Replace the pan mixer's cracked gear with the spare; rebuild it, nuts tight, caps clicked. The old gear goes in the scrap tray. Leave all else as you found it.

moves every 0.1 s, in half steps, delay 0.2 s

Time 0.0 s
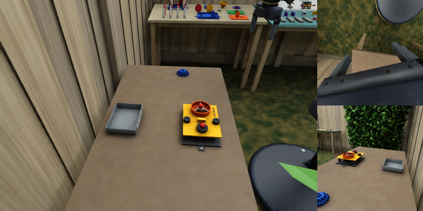C540 R614596488500600500536500407110e662505426

hold
B504499498
B513495492
R498500499 B526490484
B539486476
B548483470
B554480467
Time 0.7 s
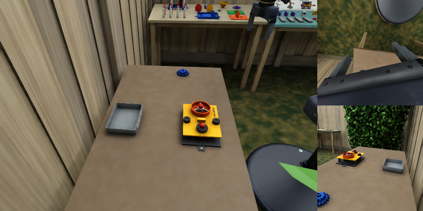C540 R609596490500600500533500406110e657505427

B557478465
B557478464
B552480467
B546483471
B538486476
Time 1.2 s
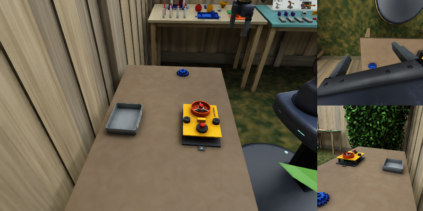C540 R589596502500600500521500402110e629505433

B526491484
B513495492
hold
hold
hold
